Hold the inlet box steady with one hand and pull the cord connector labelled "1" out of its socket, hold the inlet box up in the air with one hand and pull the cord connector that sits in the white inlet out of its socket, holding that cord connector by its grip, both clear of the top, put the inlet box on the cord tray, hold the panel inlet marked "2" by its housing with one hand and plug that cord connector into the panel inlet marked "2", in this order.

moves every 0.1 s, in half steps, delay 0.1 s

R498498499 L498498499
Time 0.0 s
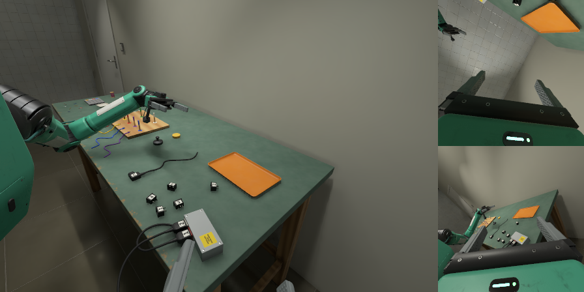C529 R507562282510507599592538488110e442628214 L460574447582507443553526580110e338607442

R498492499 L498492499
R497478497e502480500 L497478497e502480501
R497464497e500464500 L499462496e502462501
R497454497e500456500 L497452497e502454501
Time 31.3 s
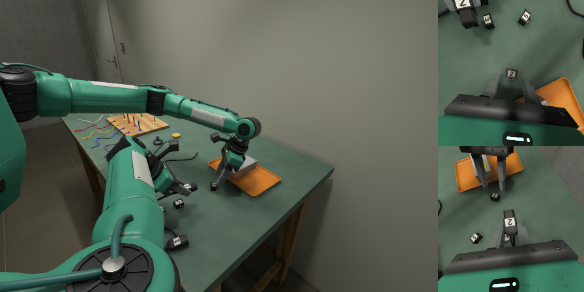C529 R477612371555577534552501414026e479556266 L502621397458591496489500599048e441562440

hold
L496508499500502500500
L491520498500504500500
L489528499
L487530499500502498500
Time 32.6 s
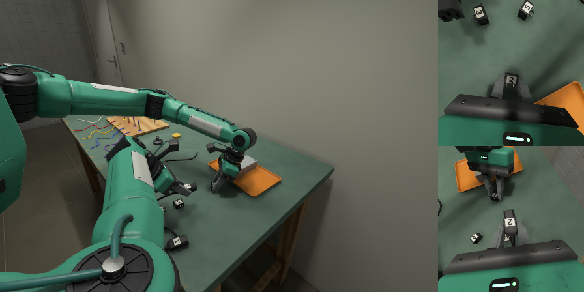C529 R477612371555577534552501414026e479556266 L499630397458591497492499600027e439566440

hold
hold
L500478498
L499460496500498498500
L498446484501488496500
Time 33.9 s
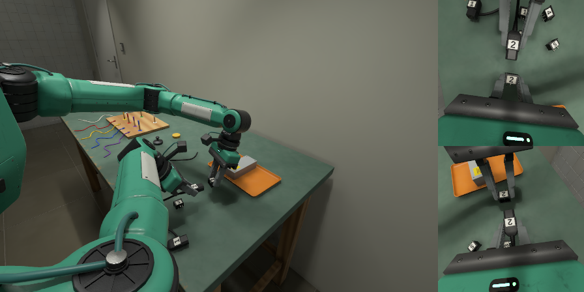C529 R483615374556577532550500413026e479557269 L498614384471594484452500588027e437562444

L499496494500498500500
hold
hold
R505496503500500498500
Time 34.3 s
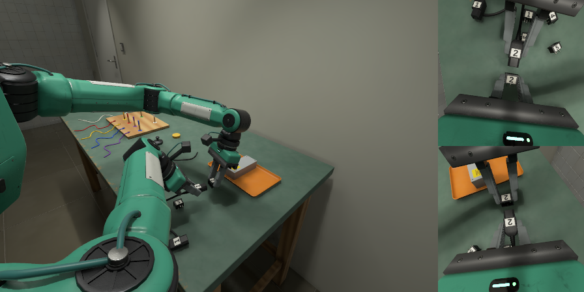C529 R485616375556577532549500413026e478558270 L499614383471594483451500587027e437562444

R512494507
R513494509501502498500
R512494507
R512496505
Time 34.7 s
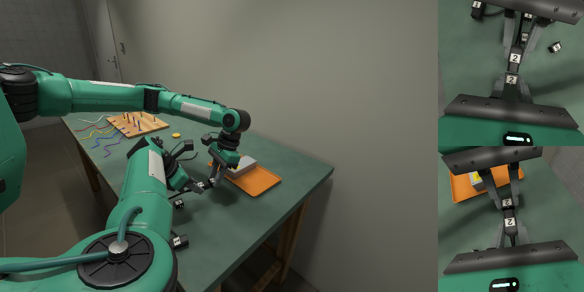C529 R487615377557576531549499413026e478557271 L499614383471594483451500587027e437562444

R509496504
R506498500
hold
hold
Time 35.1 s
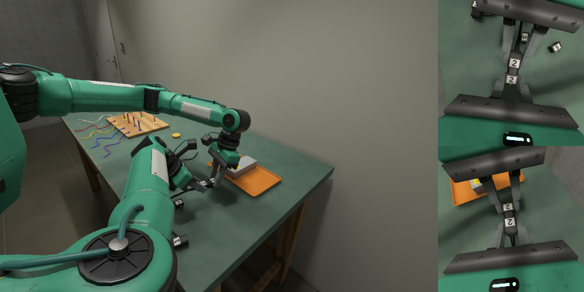C529 R489615378557576531549499413026e478557272 L499614383471594483451500587027e437562444

R504498501 L495498497
R512498505500500498500
R517498508 L492498494
R521498509501500498500 L487498491499500502500
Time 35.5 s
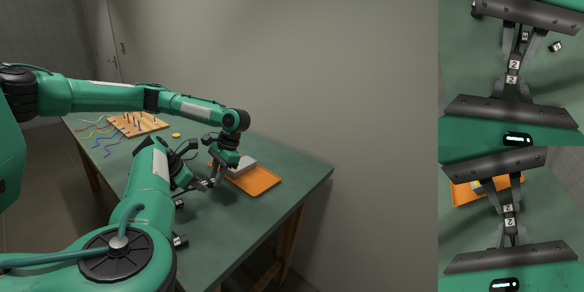C529 R490615379557576531549499413026e478557272 L499614383472595484450500587027e436562444

R521498509 L485498489497500505500
R523498509503500495500 L482498486
R522498507 L481498484
R517498504501500498500
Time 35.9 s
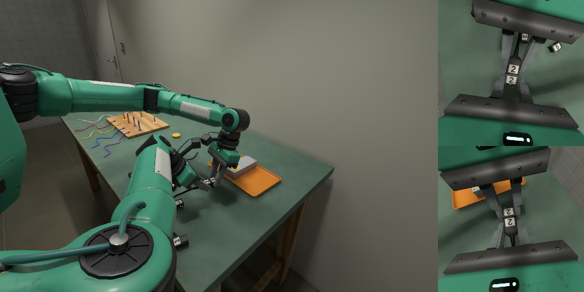C529 R492615380558575532549499413026e478557273 L499614383473595484450500587027e436562444

R511498501 L487500489
R506500499500502500500 L492500492499502504500
R501500496 L497500495500502502500
R497498495500500500500 L501500498500500500500
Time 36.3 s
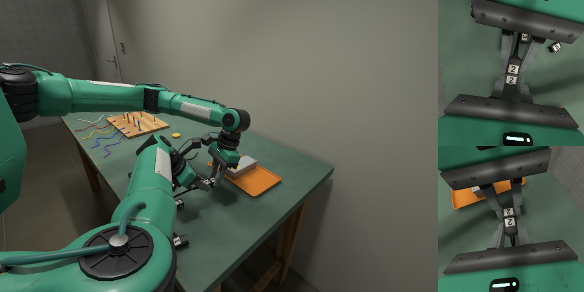C529 R492615380557576531549499413026e478557272 L499614383472595484451500587027e436562444

R495498495
Re500494502
hold
hold
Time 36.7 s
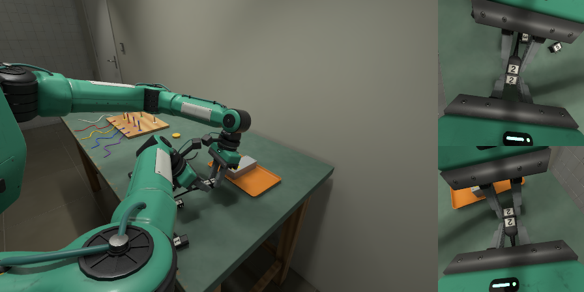C529 R492615379557576532549499413026e478557272 L499614383471594483451500587027e437562444

R495498497 L500498500
R498498499500500500518 L498498499
hold
hold
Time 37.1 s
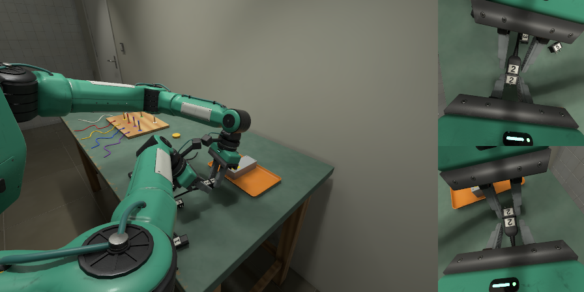C529 R492615379557576532549499413044e478557272 L499614383472595484450500587027e437562444

hold
R497494497
R492482494
R483466490 L498498500
R471442483 L500496515500502500500
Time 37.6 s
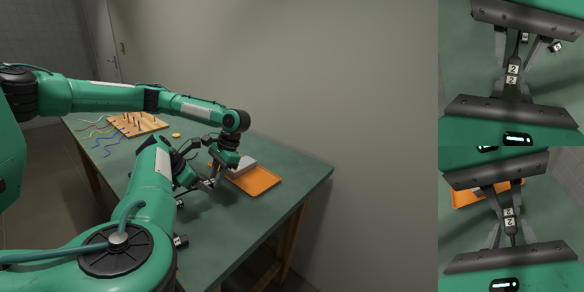C529 R491613379557576532549499413044e478555272 L499614383472595484450500587027e436562444

R459422476 L501498535500506500500
R452412473 L501510560500508500500
R450410474 L502528574500510500500
R450410474e506450492 L501552553e491508504
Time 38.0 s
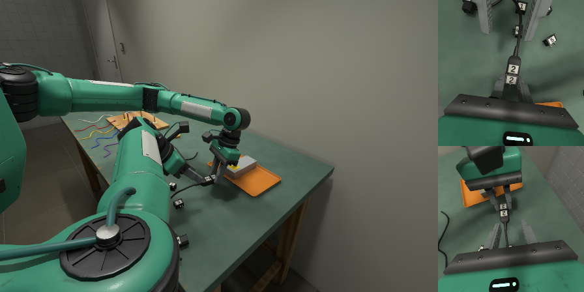C529 R484599375557575532549499413044e480549269 L499615390471594485454500589027e434562446

R454416473e504450493 L499568521502504500500
R463434478 L498556500
R475456484 L499536496
R486476493 L500514498
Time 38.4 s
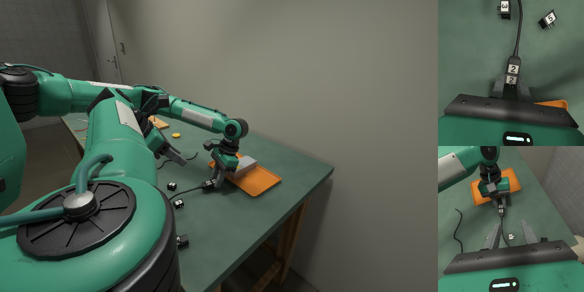C529 R475582370557575532549499413044e481539268 L499627397470594486457500590027e432565446

L498504499500500500519
hold
hold
hold
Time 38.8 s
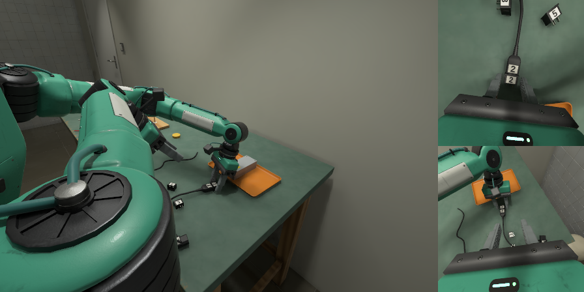C529 R473579369557576532549499413044e481537268 L500630398470594486457500590046e432566446

hold
hold
L502480500
L507460502
L514432505
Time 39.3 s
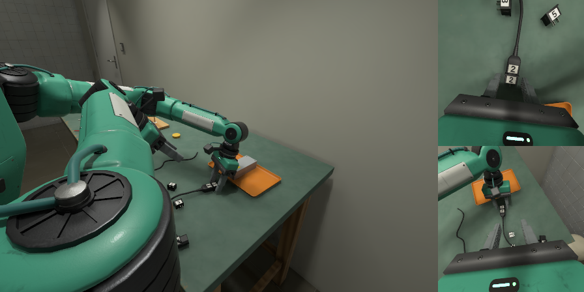C529 R473579369557576532549499413044e481538268 L500628398470594486457500590046e433565446

L516410506
L518398508
L518402508e519460495
L516422506
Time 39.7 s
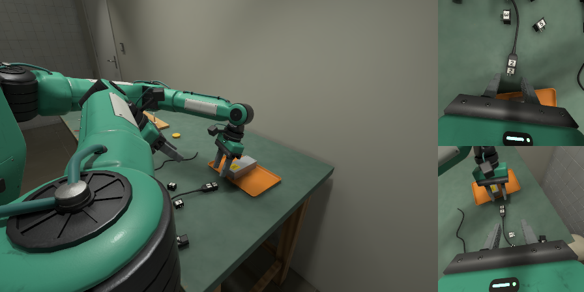C529 R473579369557576532549499413044e481538268 L504611399470594486457500590046e435559446

L509450504
L504476499
L500490498
hold
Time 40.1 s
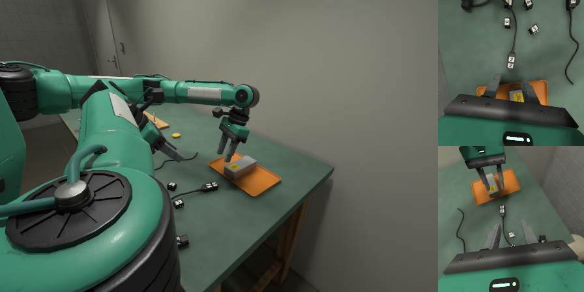C529 R473579369557576532549499413044e481537268 L506600400470594486457500590046e437554446

hold
hold
hold
hold
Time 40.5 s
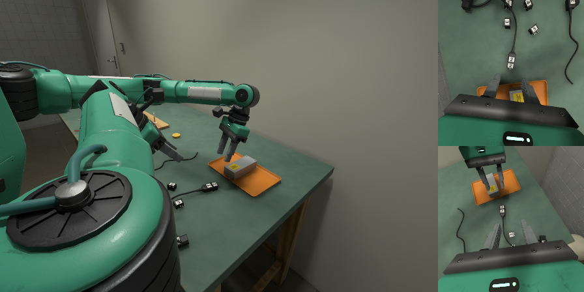C529 R473579369557576532549499413044e481537268 L506599401470594486457500590046e437554446

hold
hold
hold
hold
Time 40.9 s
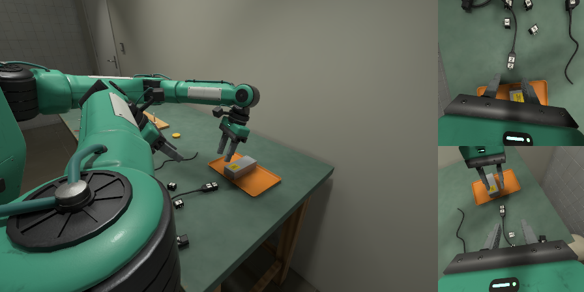C529 R473579369557576532549499413044e481537268 L506600401470594486457500590046e437554446

done
